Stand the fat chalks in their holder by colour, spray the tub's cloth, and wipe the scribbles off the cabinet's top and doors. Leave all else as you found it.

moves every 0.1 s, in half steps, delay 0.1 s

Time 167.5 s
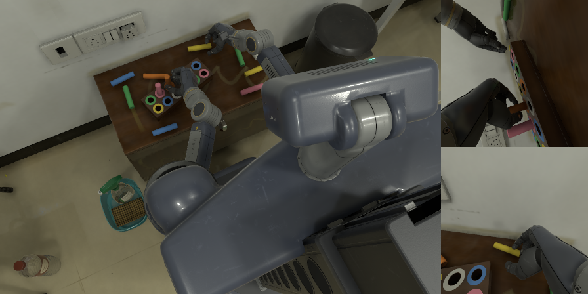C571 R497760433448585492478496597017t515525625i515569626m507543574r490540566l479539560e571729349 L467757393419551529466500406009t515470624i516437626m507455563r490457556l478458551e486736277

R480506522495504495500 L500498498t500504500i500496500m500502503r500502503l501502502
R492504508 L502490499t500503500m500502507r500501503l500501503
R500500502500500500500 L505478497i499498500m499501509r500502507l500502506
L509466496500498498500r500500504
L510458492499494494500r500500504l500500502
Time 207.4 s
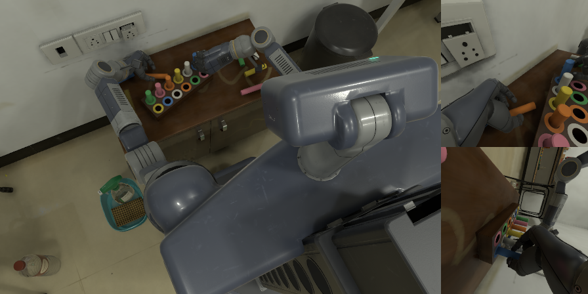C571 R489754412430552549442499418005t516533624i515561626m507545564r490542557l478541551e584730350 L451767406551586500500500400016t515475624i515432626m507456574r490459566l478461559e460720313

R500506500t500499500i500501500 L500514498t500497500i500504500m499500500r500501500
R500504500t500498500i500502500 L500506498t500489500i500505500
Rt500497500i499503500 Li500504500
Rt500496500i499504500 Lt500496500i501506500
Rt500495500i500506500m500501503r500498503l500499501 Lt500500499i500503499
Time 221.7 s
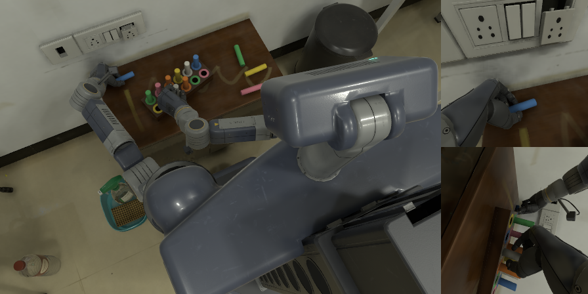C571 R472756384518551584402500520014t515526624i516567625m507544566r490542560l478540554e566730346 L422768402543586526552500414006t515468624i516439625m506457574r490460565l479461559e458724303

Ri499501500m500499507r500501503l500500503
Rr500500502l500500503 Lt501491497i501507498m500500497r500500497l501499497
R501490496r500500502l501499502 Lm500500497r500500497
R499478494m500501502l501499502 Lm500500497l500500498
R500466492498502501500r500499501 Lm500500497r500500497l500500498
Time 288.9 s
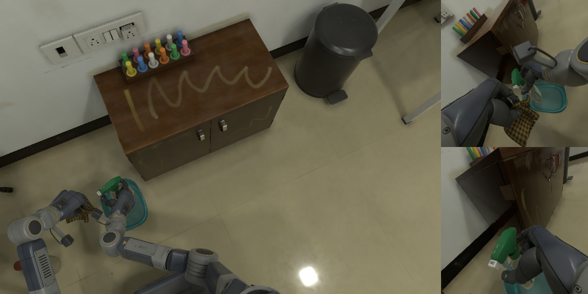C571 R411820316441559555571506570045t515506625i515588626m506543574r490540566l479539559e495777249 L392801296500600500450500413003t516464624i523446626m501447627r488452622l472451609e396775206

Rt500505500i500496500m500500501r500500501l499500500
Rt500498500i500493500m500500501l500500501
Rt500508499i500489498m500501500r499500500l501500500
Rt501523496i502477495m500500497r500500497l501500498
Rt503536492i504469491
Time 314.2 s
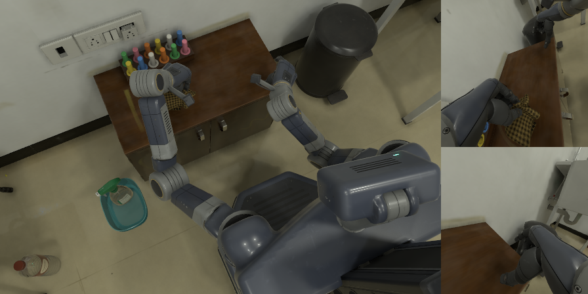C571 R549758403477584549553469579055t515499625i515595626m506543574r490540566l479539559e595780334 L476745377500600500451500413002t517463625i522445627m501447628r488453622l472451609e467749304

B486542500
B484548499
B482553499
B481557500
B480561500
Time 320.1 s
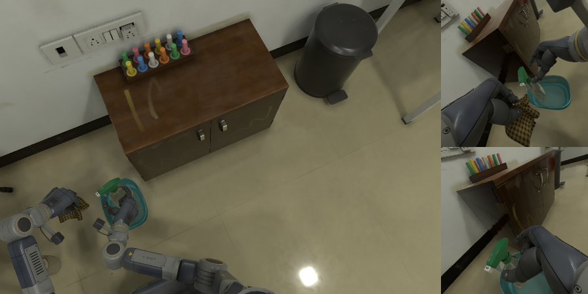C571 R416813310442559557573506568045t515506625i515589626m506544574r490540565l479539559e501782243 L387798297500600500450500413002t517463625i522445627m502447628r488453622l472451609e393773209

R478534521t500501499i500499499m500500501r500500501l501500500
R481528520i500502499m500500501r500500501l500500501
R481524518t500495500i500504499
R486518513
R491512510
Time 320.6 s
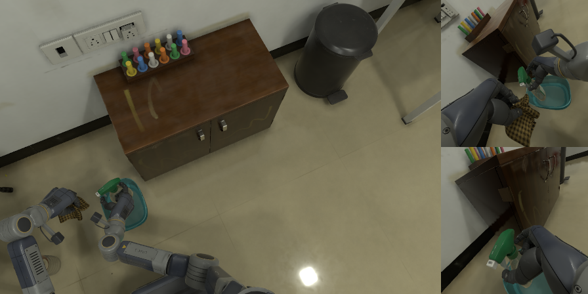C571 R411819314441558556572506569043t515507624i515587625m506544574r490540566l479539560e495779246 L387798297500600500450500413002t517463625i522445627m502447628r488453622l472451609e393773209

hold
R498500501
hold
Rt500508500i500492500
Rt500512500i500488500
Rt500511500i500488500
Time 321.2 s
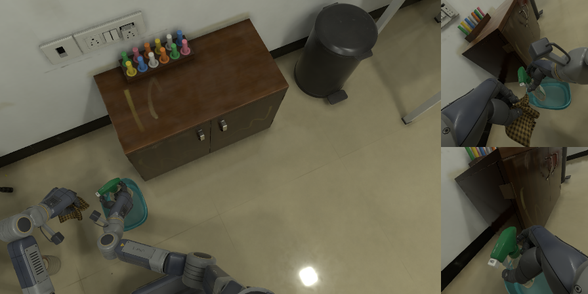C571 R410820315441558556572506569036t515511625i515582626m506544574r490540566l479539560e494778246 L387798297500600500450500413002t517463625i522445627m502447628r488453622l472451609e393773209

Rt500499500i500499500
Rt501511498i501488498m500500498r500500499l500500499
Rt502525495i502475495m500500497r500500497l501500497
Rt503535491i504468491m500500497
Rt504531492m500500497r500500497l501500497
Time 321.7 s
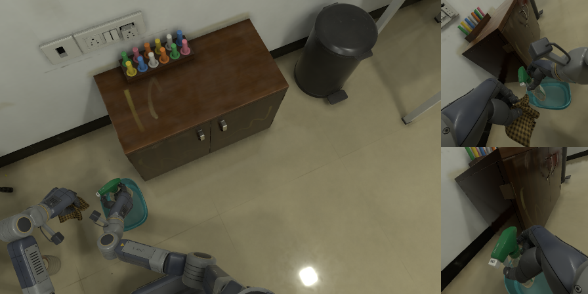C571 R411820315441559556572506569025t514518624i515573625m506544572r490540564l479539558e494778246 L387798297500600500450500413002t517463625i522445627m502447628r488453622l472451609e393773209

Rt501511498i501489497m500500499r500500499l500501500
Rt499494501i498504501m500500502r500500502l500500502
Rt499493500i498506500r500500502
Rt500496500i500503500
Rt499498500i500502500
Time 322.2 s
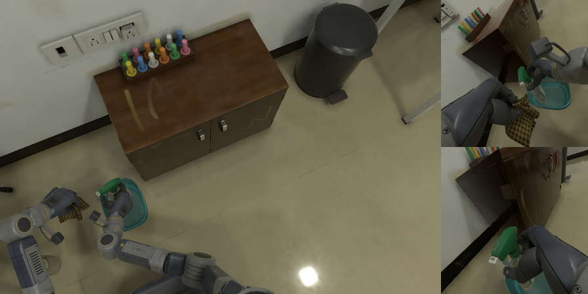C571 R410820315441558556572507569034t514512624i515579625m506544572r491540564l479539558e494778246 L387798297500600500450500413002t517463625i522445627m502447628r488453622l472451609e393773209

R502500499t500494500i500507500r500500501
Rt500493500i500508500m500500501
Rt501494500l500500501
Rt501498500i500502500m500500501r500500501
Rt500501500m500500501
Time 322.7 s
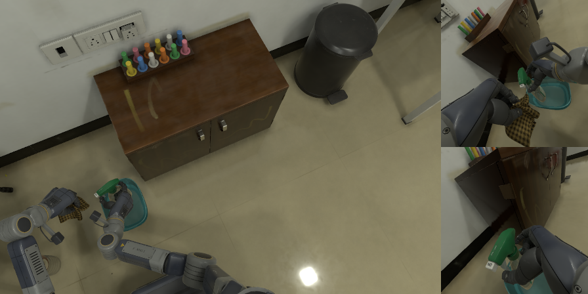C571 R411820315441558556572506569046t515504624i515587625m506544573r491540565l479539559e494778246 L387798297500600500450500413002t517463625i522445627m502447628r488453622l472451609e393773209

Rt500510500i500492500
Rt500513500i500488500
Rt500499500i500488500
Ri500492500
Rt501513499i501490499m500500499r499500499l500500499
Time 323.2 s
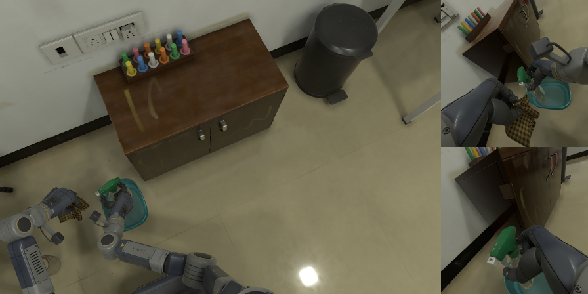C571 R411820315441558556572506569036t515509624i515577626m506544574r491540566l479539559e494778246 L387798297500600500450500413002t517463625i522445627m502447628r488453622l472451609e393773209

Rt502532495i502482496m500500497r500500497l500500497
Rt504541490i504473491r500500497
Rt504533492i504471491m500500497r500500497l501501497
Rt502510498i501487497m500500499r500500499l501500500
Rt499492501i499503501m500500502r500500502l500500502
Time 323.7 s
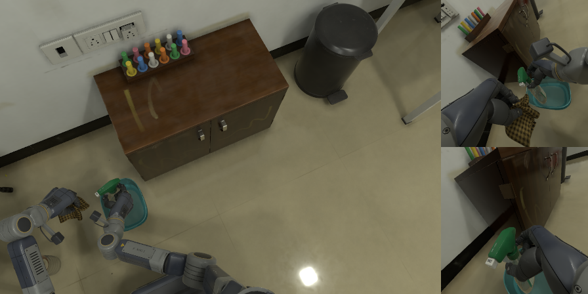C571 R411820315441559556572506569021t515522623i516572625m506544570r490540562l479540556e494778246 L387798297500600500450500413002t517463625i522445627m502447628r488453622l472451609e393773209

Rt499491501i499504501r500500502
Rt499495500i500502500
Rt499498500i500501500
Rt500494500i500508500r500500501
Rt501492500i500511499m500500501l500500501
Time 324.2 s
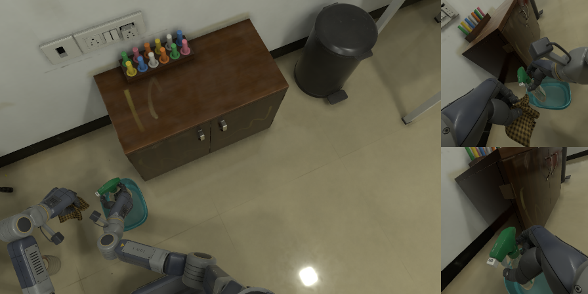C571 R410820315441558556572506569037t514510624i515579626m506544573r490540564l479540558e494778246 L387798297500600500450500413002t517463625i522445627m502447628r488453622l472451609e393773209

Ri500507499r500500501
Rt501498500i500502500m500500501r500500501
Rt500502500
Rt500510500i500490500
Rt500513500i500489500
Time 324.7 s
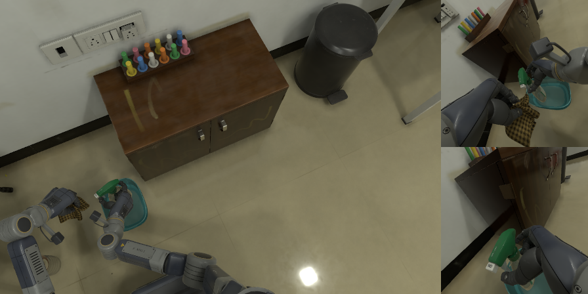C571 R411820315441558556572506569043t515506624i515585626m506544574r490540566l478540559e494778246 L387798297500600500450500413002t517463625i522445627m502447628r488453622l472451609e393773209

Rt500499500i500489500
Ri500488500
Rt500507499i500495499
Rt502525497i502486496m500500497r500501498l501500498
Rt503538493i503475492r500500497
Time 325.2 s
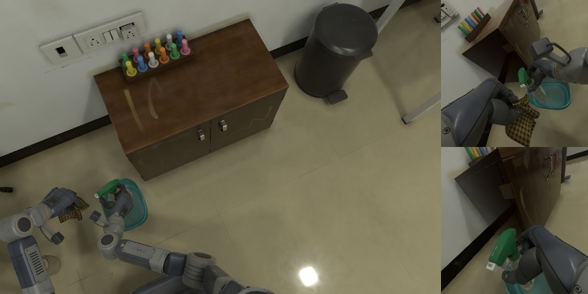C571 R411820315441559556572506569035t515509624i515574625m506544574r490540566l478540559e494778246 L387798297500600500450500413002t517463625i522445627m502447628r488453622l472451609e393773209

Rt503534493i504469490m500500497r500500497l501500497
Rt502511498i502487497m500499500r500500499l500500499
Rt500491501i500505501m500500502r500500502l500500502
Rt500490501i500507501r500500502l500500502
Rt499494500i500504500
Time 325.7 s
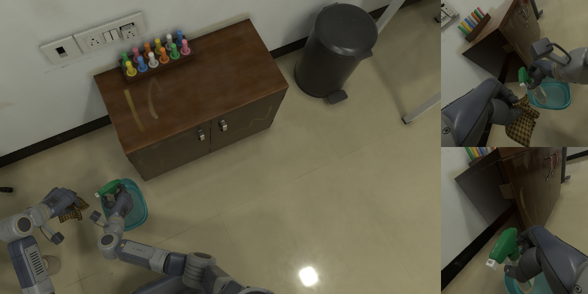C571 R410820315441558556572507569034t516511624i515576625m506543572r491540564l479540558e494778246 L387798297500600500450500413002t517463625i522445627m502447628r488453622l472451609e393773209

Rt499497500i500503500
Rt500493499i500510500m500500501r500500501
Rt500490500i500514500l500500501
Rm500500501
Rt500497500i500505500
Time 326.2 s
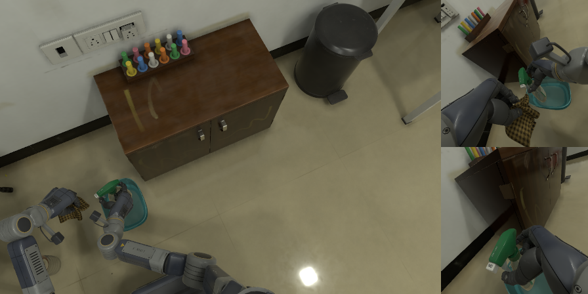C571 R411820315441558556572506569053t515499624i515591625m506543574r491540565l479540559e494778246 L387798297500600500450500413002t517463625i522445627m502447628r488453622l472451609e393773209

Rt500502500
hold
hold
hold
R505494495 L498480500503490503500
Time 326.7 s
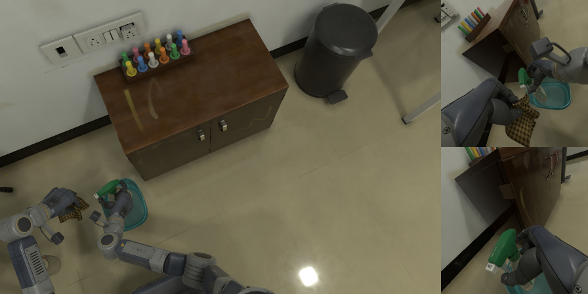C571 R411820315441558556572506569052t514501624i515592625m506544574r491540565l479540559e494778246 L387798297500600500450500413002t517463625i522445627m502447628r488453622l472451609e393773209

R511488490 L494456501509478506500
R513482489 L487432501515466508500
R515478487 L485418501518458511500
R521468482 L485404501519450513500e499502496
R524458477 L485394502521446514500
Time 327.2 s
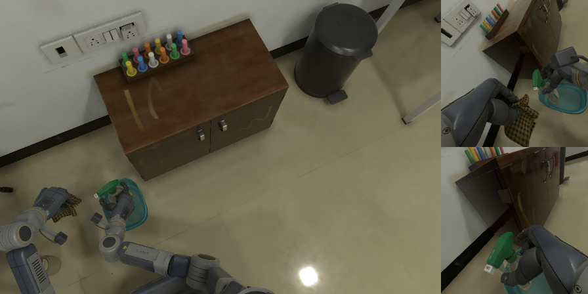C571 R414816312441559556572507569052t514501624i515592625m506544574r491540565l479540559e499781244 L384782298492599510476508403002t516463625i522445627m501447628r488453622l472451609e395775206

R529450474500500498500 L483390502521444514500
R535446476499498496500 L483392502521444514500
R545442486498494493500 L485400502521448514500
R551438500497490487500 L487410503520452511500
R560434515493486478500 L489426503517460508500
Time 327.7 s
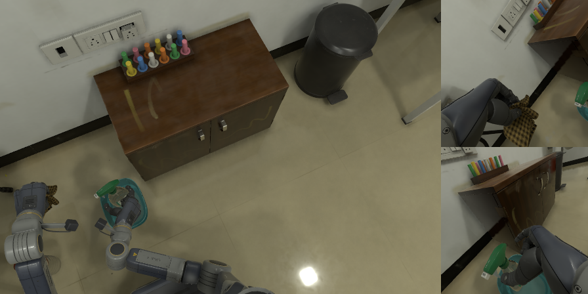C571 R424802307442562553570504571052t514501624i515592625m506544574r491540565l479540559e508785240 L378754299471594521523528407002t515463625i522445627m501446628r488452622l472451609e394770215

R568430525492482473500e528504505 L493444502511472507500
R575428529491478469500 L496470501505484505500
R577428531492476467500t501504500i500497500
R579430532492476465500t501508501i501493501 L500500498
R581432532492476465500t500503500i500497500
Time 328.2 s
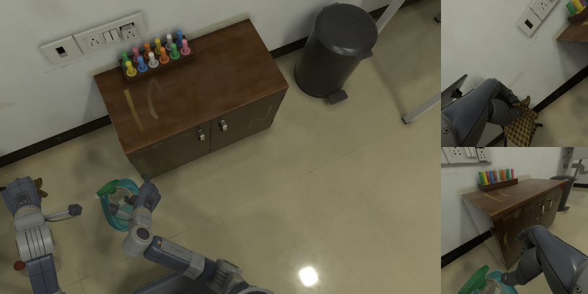C571 R444784313453580537555493583049t515503624i515590625m506544574r491540565l479540559e513785243 L376744299464591521538536415002t514463625i522445627m501446628r487452622l472451609e393767219

R581434530494476466500t500505500i500495500
R584436527497474464500t500514499i500486499m500500498r499501498l500500498
R587440524497474464500t500503500i500496500m500500501r499500500l500499500
R589442524496472466500t500496500i500505500m500500501r500500501
R590446520498472467500t500492500
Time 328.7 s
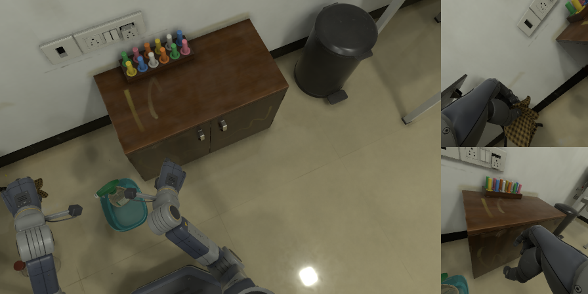C571 R467767321474593525530484594033t515513624i515580625m506543574r490540565l478539559e514782253 L376744299464591521538535415002t514463625i522445627m501446628r487452622l472451609e393767219

R592448519500470467500e526482544
R593452515502470467500e533482541
R596454513503470470500
R596458511505468470500
R598460510507466473500
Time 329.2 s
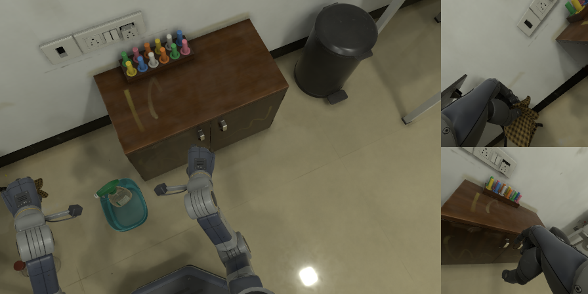C571 R494754325496598522497478598043t515507624i515586626m506544574r490540566l478539559e522777263 L376744299464591521538535415002t514463625i522445627m501446628r487452622l472451609e393767219

R601462507508466475500
R601464507512468476500
R596468505512470478500
R585470505511472482500
R567478502510476486500
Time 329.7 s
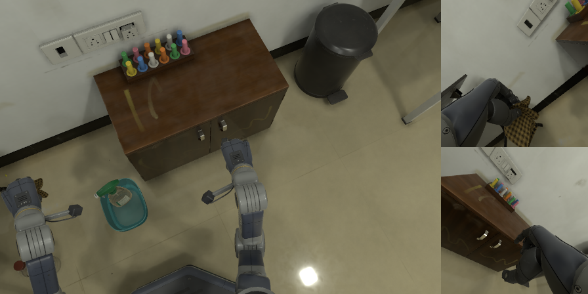C571 R523744328510594533461474588043t515507624i515586626m506544574r490540566l478539559e535774267 L376744299464591521538535415002t514463625i522445627m501446628r487452622l472451609e393767219

R548484499508484492500
R525492500503492495500
R508496500
R500498500500500500500
hold
